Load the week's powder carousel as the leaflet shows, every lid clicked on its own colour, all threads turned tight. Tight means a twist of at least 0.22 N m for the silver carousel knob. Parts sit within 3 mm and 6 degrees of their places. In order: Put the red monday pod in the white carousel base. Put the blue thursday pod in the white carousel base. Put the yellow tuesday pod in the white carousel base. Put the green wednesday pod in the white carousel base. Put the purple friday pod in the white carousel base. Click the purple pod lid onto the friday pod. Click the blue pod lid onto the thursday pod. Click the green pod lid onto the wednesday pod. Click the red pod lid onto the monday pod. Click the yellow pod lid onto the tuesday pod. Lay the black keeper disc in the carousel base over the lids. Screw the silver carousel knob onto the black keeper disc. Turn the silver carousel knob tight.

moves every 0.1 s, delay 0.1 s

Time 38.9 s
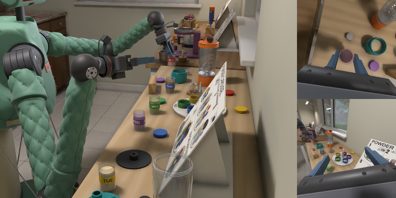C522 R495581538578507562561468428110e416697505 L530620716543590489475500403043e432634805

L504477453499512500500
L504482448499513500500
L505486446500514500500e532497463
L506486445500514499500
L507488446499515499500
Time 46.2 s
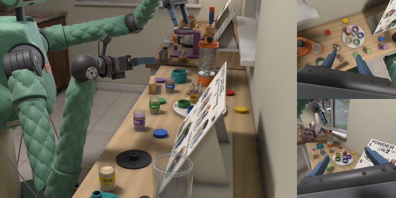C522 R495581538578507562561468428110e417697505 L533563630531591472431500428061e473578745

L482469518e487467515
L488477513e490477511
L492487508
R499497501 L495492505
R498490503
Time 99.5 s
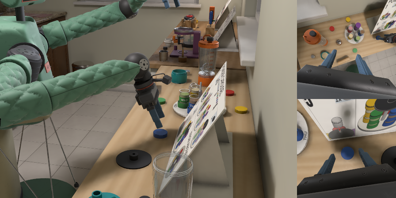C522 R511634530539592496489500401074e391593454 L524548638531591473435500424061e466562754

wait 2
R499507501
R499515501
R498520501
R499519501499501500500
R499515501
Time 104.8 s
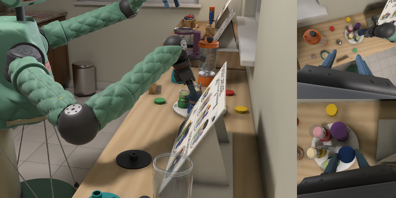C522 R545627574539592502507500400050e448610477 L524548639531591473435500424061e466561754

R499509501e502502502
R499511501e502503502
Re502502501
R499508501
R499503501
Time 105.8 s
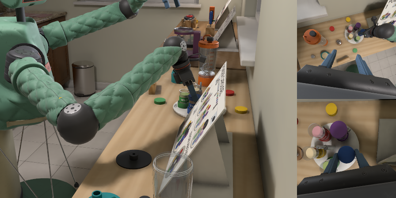C522 R545628574539592502507500400050e448609477 L524548639531591473435500424061e466562754

R499501501500500501514
hold
hold
hold
hold
hold
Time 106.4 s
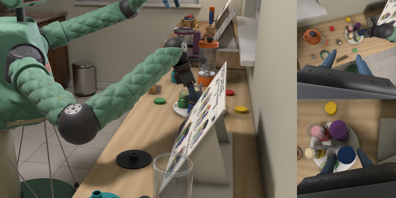C522 R545629574538593502507500400064e448609477 L525548638531591473435500424061e466562754

hold
hold
R497490502
R494482506
R486477515500497499500
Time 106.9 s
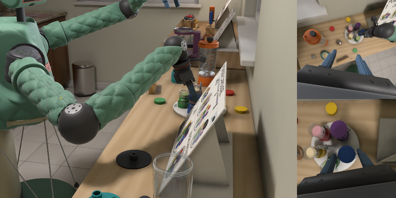C522 R544627574538593502507500400064e448609477 L525548638531591473435500424061e466562754

R477480526500494500509
R468487535500490500500
R463493541500487500500
R460497544500485500500
R460499544500485501500
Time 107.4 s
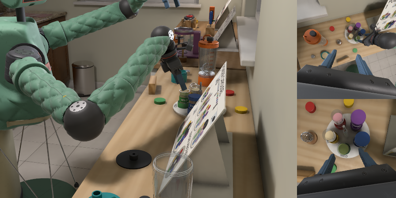C522 R528620592537592509525500403073e453608481 L524548639531591473435500424061e466562754

R463503541500486501500
R465509538500488501500e513505511
R472517531500491500500
R480523521500495500500
R489524511
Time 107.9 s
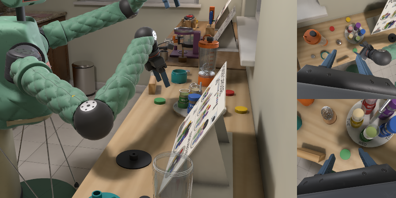C522 R514625607535592515542499409073e458610485 L524548639531591473435500424061e466561754

R495519505
R498512502
R499507501
R499503500
R499501500
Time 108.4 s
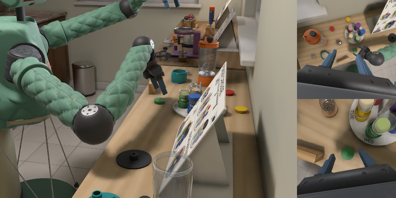C522 R512634609534593516542500409073e457613485 L524548638531591473435500424061e466561754

hold
hold
R498507501501500500500
R498515501
R497520500
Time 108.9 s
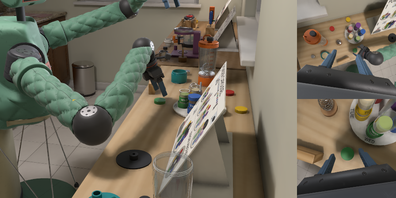C522 R512636609534593516542500409073e457614484 L524548639531591473435500424061e466561754

R497518500
R497515500
R498510501500499500460
R499506501500500500460
R499503501500500500460
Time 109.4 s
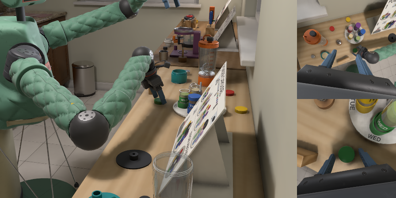C522 R511645609534593517543501410073e454617483 L524548639531591473435500424061e466561754

R499501501500500500460
R498499501500500500490
R498499501500500500490
R499499501500500500490
hold
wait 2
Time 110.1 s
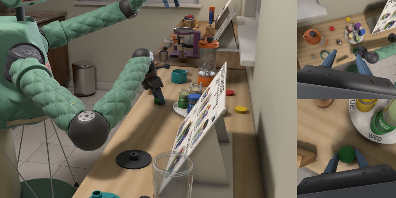C522 R511645609534593517542501409050e454618483 L524548639531591473435500424061e466562754

hold
R499490500
R500479500500501500500e504493502
R505464497500506500500e508488504
R510454493500511500500
R517452487500515500500
R523456482499518500500
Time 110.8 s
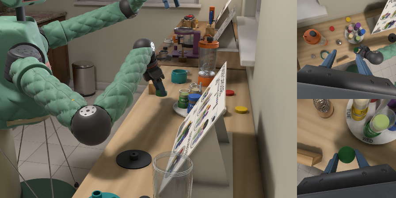C522 R514633607535593514535501406050e457613484 L524548639531591473435500424061e466562754

R529462477499519500500
R533467475500518500500
R534475474500514499500
R531483477499509499500
R523495483
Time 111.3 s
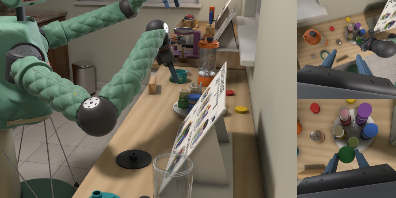C522 R529616596537593504507501400050e460607487 L525548638531591473435500424061e466561754

R514505490
R506511495
R501512499
R499509501e498503498
R499505502
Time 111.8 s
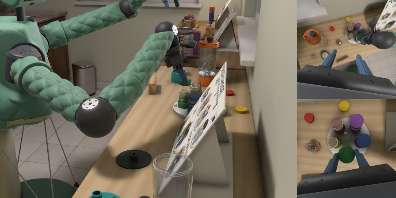C522 R536619591538593501503500400050e459608485 L524548638531591473435500424061e466561754

R499501501
hold
R499499501
hold
hold
hold
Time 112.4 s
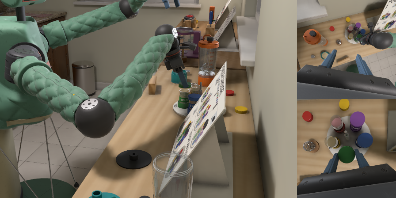C522 R536620591538593501503500400050e459608485 L525548639531591473435500424061e466561754

R498502500501501500500
R498507500
R499511500
R499512501
R499512501
R498509501
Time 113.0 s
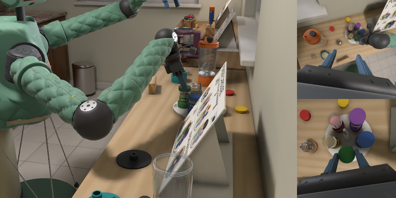C522 R536625591538593502502501400050e457610484 L524548638531591473435500424061e466561754

R499504501
R499501501
R499501501
hold
hold
R499504501
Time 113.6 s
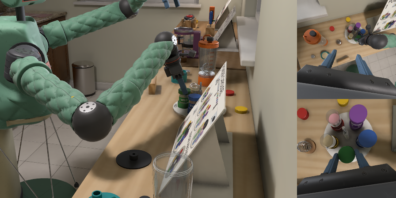C522 R536627591538592502502501400050e457611484 L524548639531591473435500424061e466561754

R499507501
R499509501
R499511501
hold
R499508501
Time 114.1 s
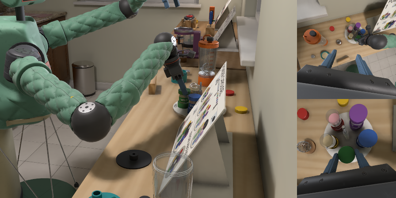C522 R536628591539592502502501400051e457611484 L524548639531591473435500424061e466561754

R499504501
R499501501
hold
hold
hold
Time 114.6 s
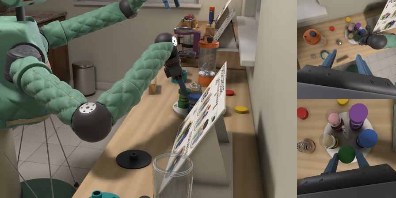C522 R536628591538592502502501400050e457611484 L525548638531591473435500424061e466562754

R499501501500500501514
hold
hold
R498498501500500500500
hold
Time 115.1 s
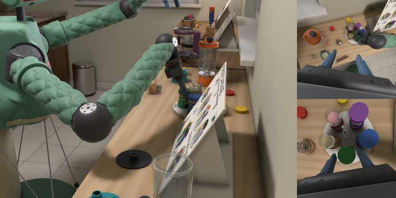C522 R537629591537593502502501400064e457611484 L525548639531591473435500424061e466561754

hold
hold
R499499500
hold
hold
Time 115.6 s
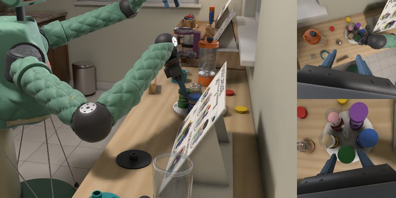C522 R536629591538593502502501400064e457611484 L525548639531591473435500424061e466561754

R499498501
Re501493500
Re500487499
Re499486498
Re500487499
Re500489499
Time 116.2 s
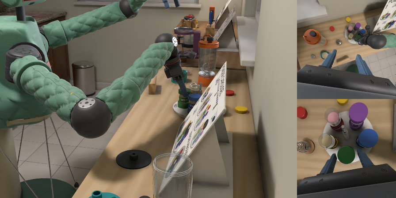C522 R536629591538593502502501400064e456605483 L524548639531591473435500424061e466561754

Re500491499
hold
hold
hold
R500489502
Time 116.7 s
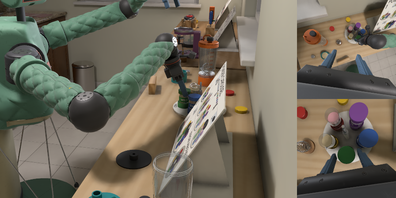C522 R536629591538593502502501400064e455602482 L524548639531591473435500424061e466562754

R501479505
R506473513500500499500
R512474522500499498509
R521478533500499497500
R528483541500499496500
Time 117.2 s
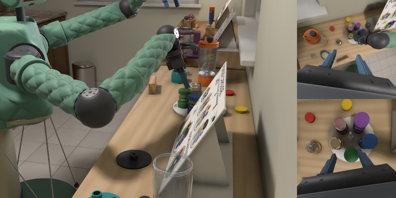C522 R539620595539592502502501400064e461600487 L524548639531591473435500424061e466562754

R534489545500499495500e539498540
R537493543499499494500e536497540
R540498540500498494500
R542502537500498494500
R544507533500499494500
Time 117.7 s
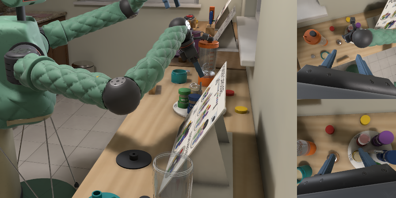C522 R557615616546589503505501400073e478598505 L525548639531591473435500424061e466561754

R546511531500499494500
R548517526500498494500
R547519521500498495500e519511532
R544522518500499496500e516511529
R537521514500500497500
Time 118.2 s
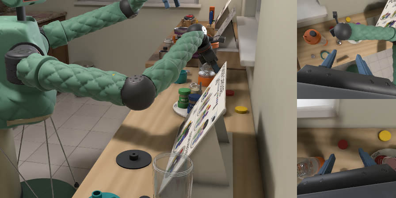C522 R583624632553585504508500400073e491602525 L525548639531591473435500424061e466561753

R526520509
R513516505
R504511501
R500507501
R499503500
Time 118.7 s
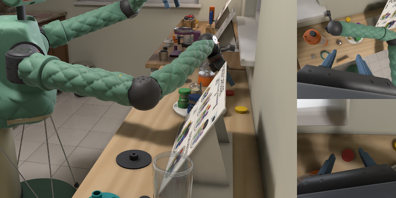C522 R593633635554584504508500400073e493605530 L525548639531591473435500424061e466561754

hold
hold
R499499501
hold
hold
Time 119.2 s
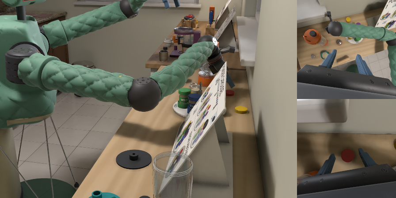C522 R593634635555584504508500400073e493606529 L524548639531591473435500424061e466561754

R498506501500500499500
R498514501
R498520501
R498518501
R498515501
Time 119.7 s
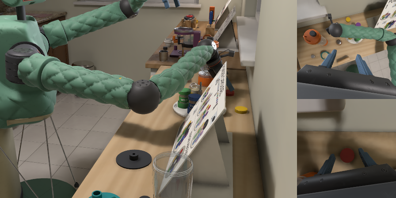C522 R592639636555583504508500400073e492608529 L524548639531591473435500424061e466561754

R498510501500499500460
R499506501500500500460
R499503501500500500460
R499500501500500500460
R498500501500500500490
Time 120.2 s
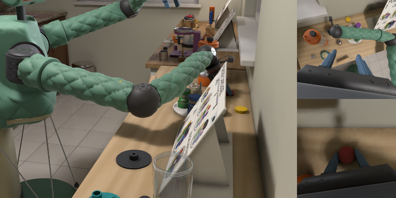C522 R592645636555583504508500400050e492611529 L524548639531591473435500424061e466561754

R499500501500500500490
R499500501500500500490
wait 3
R497492498
R494483493
R488472484500498500500
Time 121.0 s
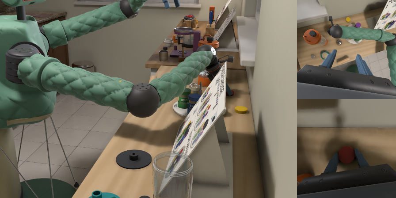C522 R592643635555583504508500400050e492611528 L525549639531591473435500424061e466561754

R482467475500495500500e488488476
R478464468500493500500
R476465465500492500500
R475467464500491500500
R475469464500491500500
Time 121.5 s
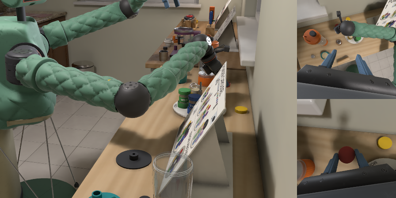C522 R582628620555583510518500402050e484605514 L524548638531591473435500424061e466561753

R474472463500492501500
R474474463500492501500
R475477465500494500500
R477482467500496500500
R483494476
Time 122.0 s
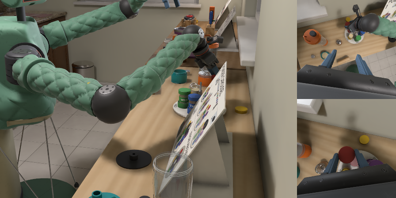C522 R570615601553583517531500405050e469601495 L524548638531591473435500424061e466561754

R490504485
R495509494e495503495
R497510499
R498508501
R499504501
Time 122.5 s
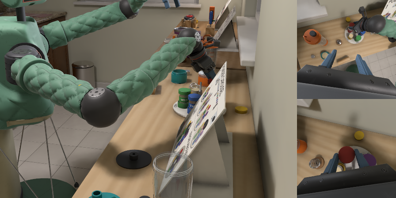C522 R567618595553583518531500405050e463601488 L525548639531591473435500424061e466562754

R499501500
R499500501
hold
R499499501
hold
hold
